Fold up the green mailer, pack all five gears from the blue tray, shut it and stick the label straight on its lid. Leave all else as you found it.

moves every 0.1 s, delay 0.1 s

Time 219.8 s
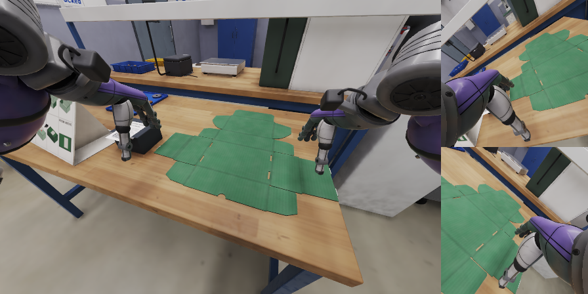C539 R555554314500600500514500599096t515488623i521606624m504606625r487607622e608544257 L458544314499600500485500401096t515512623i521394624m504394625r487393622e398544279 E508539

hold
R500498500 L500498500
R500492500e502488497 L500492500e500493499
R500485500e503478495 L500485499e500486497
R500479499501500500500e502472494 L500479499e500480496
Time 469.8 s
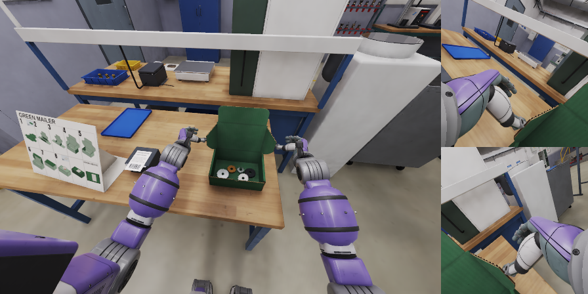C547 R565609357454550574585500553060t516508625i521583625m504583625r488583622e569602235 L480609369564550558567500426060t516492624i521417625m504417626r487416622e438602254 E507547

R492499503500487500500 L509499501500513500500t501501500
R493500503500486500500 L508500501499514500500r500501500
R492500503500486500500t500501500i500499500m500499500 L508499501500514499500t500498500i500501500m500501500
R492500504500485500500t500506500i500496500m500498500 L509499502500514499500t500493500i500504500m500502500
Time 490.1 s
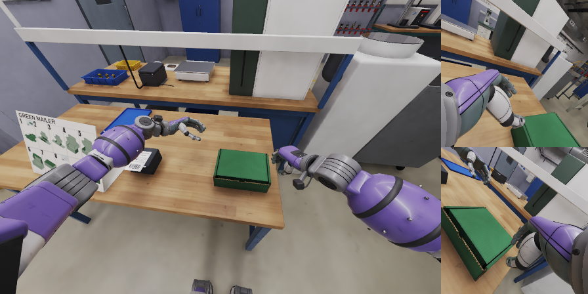C547 R561612330494598520468480592031t515524624i521570625m504570626r488570621e615565237 L479606370585550481478500402054t515488624i521419625m504419625r488418622e414573285 E507547

R548494506497486500500
R532495504498491500500
hold
hold
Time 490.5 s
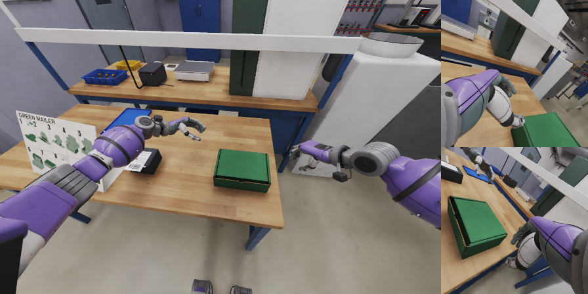C547 R574610331492598516455482588031t515524624i521570625m504570625r488570621e620555236 L479607370585550481478500402054t515488624i521419625m504419625r488418622e414573285 E507547

R499501500
hold
Lt500503501i499496501m500505499r500501500
Lt500510501i498488501m500518490r500516495
Lt500518500i496485500m501531472r501532480
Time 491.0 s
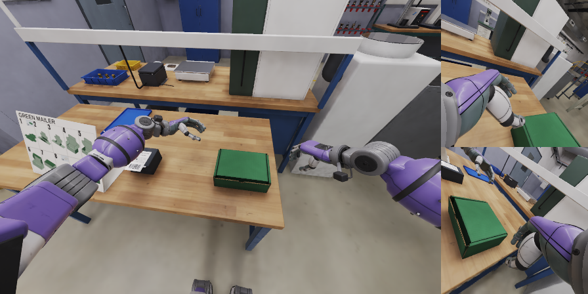C547 R574610331492598516455483588031t515524624i521570625m504570625r488570621e620555236 L479607370585550481478500402056t515490625i520416626m504422624r488419621e414573285 E507547

Lt501519498i496482498m502529459r502538456
Lt501514498i497487498m502517467r502523454
Lr501507469
Lm500502493r501501490
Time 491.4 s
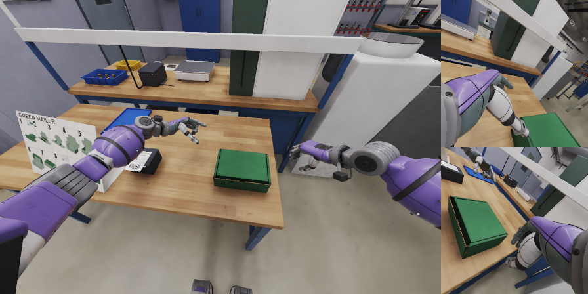C547 R574610331492598515455483588031t515524624i521570625m504570625r488570621e620556236 L479606370585550481478500402071t515511623i516395624m506456581r490460573e414573285 E507547

Lm500500494r500500496
L499500499501500501500t499494501i499502500m500500496
L491500488505497504500t499488501i499508501
L482501474511494508500t500484501i500512501
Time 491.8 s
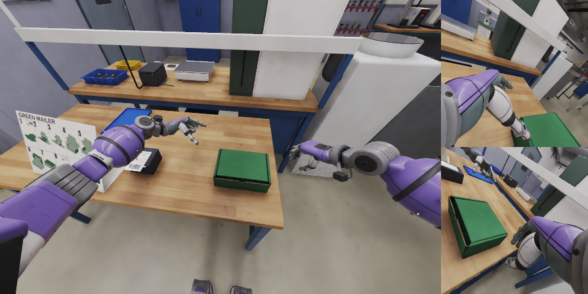C547 R574610331492598515455483588031t515524624i521570625m504570625r488570621e620556236 L478606369584551482479501402065t515508624i515399625m506456575r490460566e411573282 E507547

L478500466514492510500t500487500
L478499464514492510500t500488500i500504498
L479500465514493510500t500486500i500506499
L480501467513493510500t500487500i500510500
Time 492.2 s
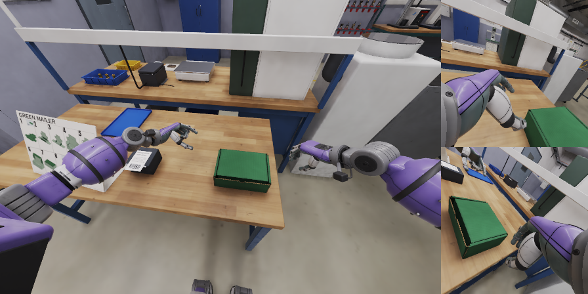C547 R574610331492598516455482588031t515524624i521570625m504570625r488570621e620556236 L469607357576564503489518402042t515491624i515411625m506456574r490460566e393567265 E507547

L485500472511495507500t500489500i500512500e478484472
L488500477509497505500t500491500i500511500e492507467
L488502481508496505500i500512500e498517465
L486501483508495506500t500497499i500507499m500500499e499515466
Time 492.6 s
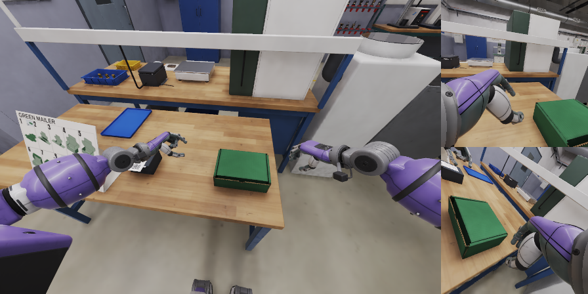C547 R574610331492598516455482588031t515524624i521570625m504570625r488570621e620556236 L461608345567571521494534406019t515476624i515427626m506457574r490460566e387566252 E507547

L480504480510494507500t500501500i500502500m501500500e502517459
L473505477513493509500t500501500i500502500m500500501e506519449
L468508477514492511500t501488497i501514497m500500499r500500498e510518447
L466510479514492511500t500499500i500502500m499500500r501500500e513516450
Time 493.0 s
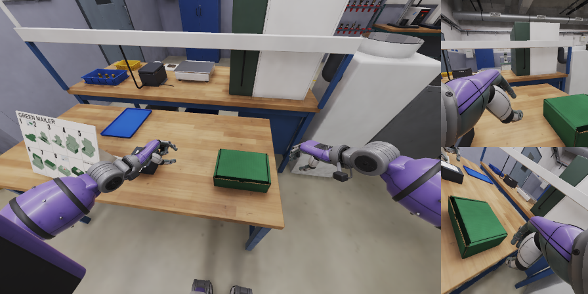C547 R574610331492598516455482588031t515524624i521570625m504570625r488570621e620556236 L450610337555573540498549413013t515473624i516434625m506457574r490460565e389573232 E507547

L466510483514492511500t500494499i500505499m500500499r501500500
L464512484514492511500t499505501i499495501m500500501r500500501
L465511485514492511500t500503501
L466511486514492510500
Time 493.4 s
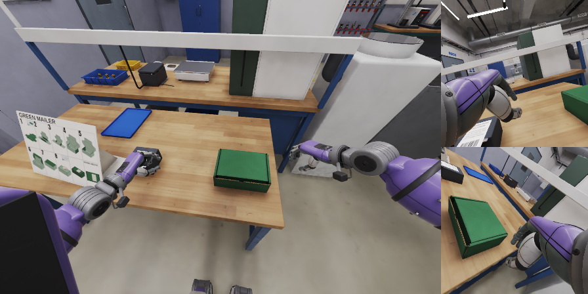C547 R574611331492598515455483588031t515524624i521570625m504570625r488570621e620556236 L434614331539570560498566425012t515473624i515434625m506457574r490460566e395577215 E507547

L465512486514492510500
L465512486515492511500
L466513488514492511500
L466516491513492510500
